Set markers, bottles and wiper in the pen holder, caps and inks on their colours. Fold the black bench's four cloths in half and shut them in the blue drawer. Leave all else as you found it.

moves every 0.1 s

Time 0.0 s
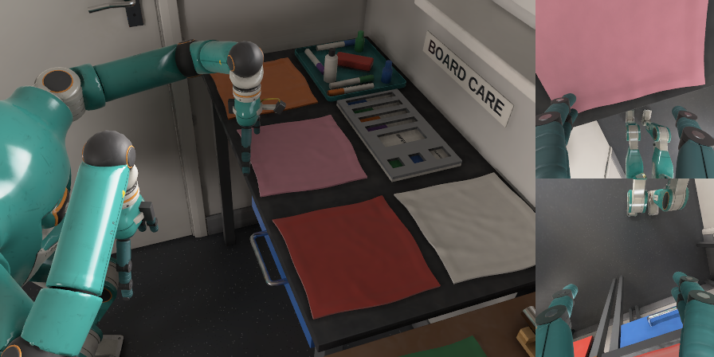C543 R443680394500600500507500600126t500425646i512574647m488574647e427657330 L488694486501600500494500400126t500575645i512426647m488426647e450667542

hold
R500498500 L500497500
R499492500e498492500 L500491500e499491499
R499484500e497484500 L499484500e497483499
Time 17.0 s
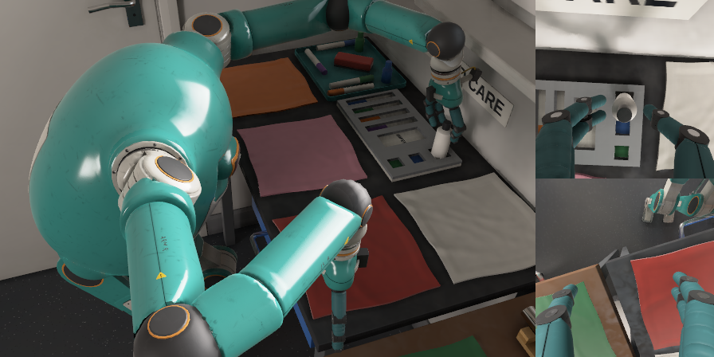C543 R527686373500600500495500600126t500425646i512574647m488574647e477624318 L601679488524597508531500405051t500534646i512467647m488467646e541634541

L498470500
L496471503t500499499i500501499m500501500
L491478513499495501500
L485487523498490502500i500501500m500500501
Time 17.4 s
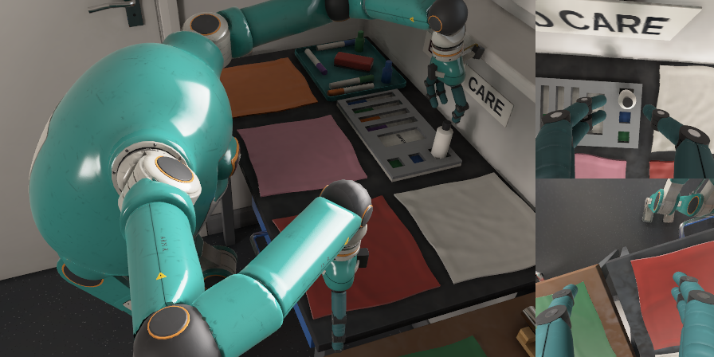C543 R527686373500600500495500600126t500425646i512574647m488574647e477624318 L598667490524597508534500406050t500534645i512468646m488467646e540629543

L481496530498488502500t500496500i500503500m500502500e486495529
L480501534498487503500t500499500i500501500
L480504535498486503500t500496500i500503500m500504500
L480504535498486503500t500500501i500500501m500501500
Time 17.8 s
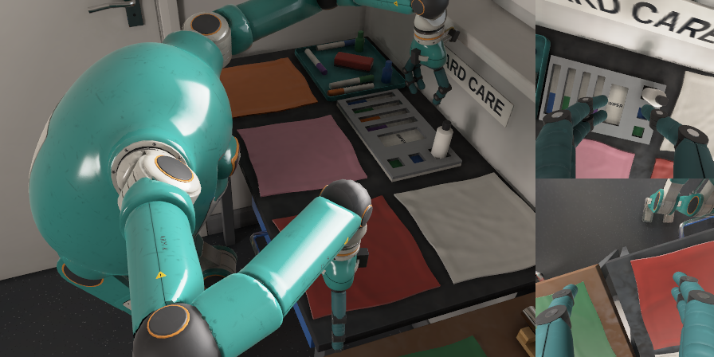C543 R527686373500600500495500600126t500425646i512574647m488574647e477624318 L589666504519598509552498414046t500531645i512469646m488469646e533628556

L479504535497486503500i500501500m500501500
L479504535497486503500t500501500
L479504535498486503500
L479504535498486503500t500498499
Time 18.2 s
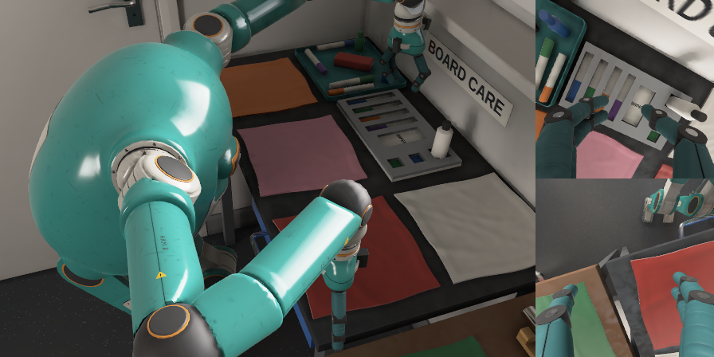C543 R527686373500600500495500600126t500425646i512574647m488574647e477624318 L580668520514599508569496428045t500531646i512470646m488470647e522628569

L480504535497486503500t500499500i500501500m500501500
L480503536497486503500i500500501m500501500
L479504536498486503500t500497500i500503500m500503500
L479504535498486503500t500499500i500502500m500502500
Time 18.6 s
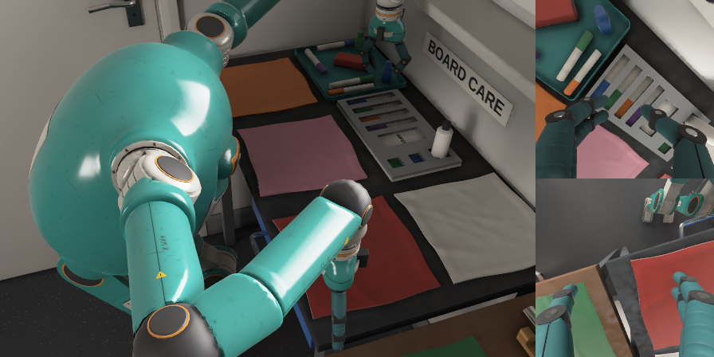C543 R527686373500600500495500600126t500425646i512574647m488574647e477624318 L570670535508599506583497444043t500530645i512471647m488471647e509626579

L479504535497487503500t500496499i500504499m500503499
L479503535497487503500t500499500i500501500m500500501
L479503535498486503500m500501500
L480504536498486503500m500499500
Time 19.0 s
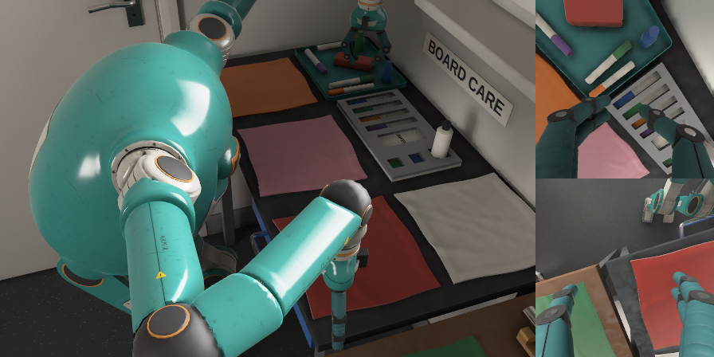C543 R527686373500600500495500600126t500425646i512574647m488574647e477624318 L560672551503600503593498463038t500528645i512473647m488472647e494621586

L480505536497486502500i500501500m500502500
L480505535498486502500i500501500m500501500
L481506533499486502500t500496499i500503499m500503499
L482507533500485501500t500499500i500501500m500501500
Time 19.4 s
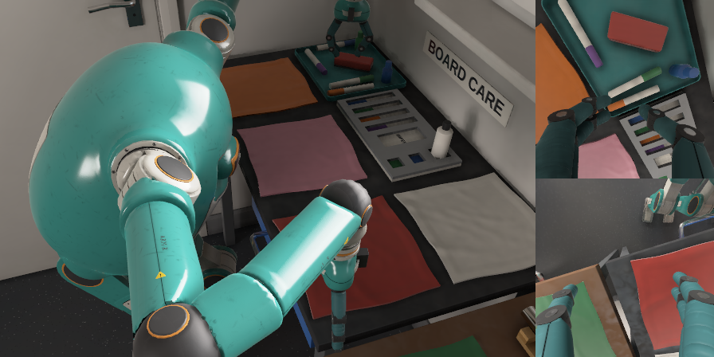C543 R527686373500600500495500600126t500425646i512574647m488574647e477624318 L551674566500600500599500484037t500527645i512474647m488473646e480616588

L482508533500485500500t500497499i500503499m500503499e474492501
L482508532500486500500t500500501i500500501m500501501
L483508532500486500500t500498500i500502500m500501500
L483508533500485500500t500501500i500499500m500499500
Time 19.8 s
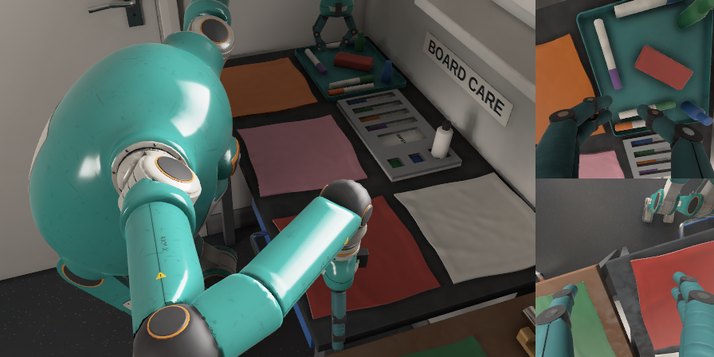C543 R527686373500600500495500600126t500425646i512574647m488574647e477624318 L543678580500600500600500506034t500525645i512475647m488475646e469612588

L482508533500485500500i500501500m500501500
L482509531501486500500t500501500i500499500m500500501
L486513525501489500500
L491516518500492500500
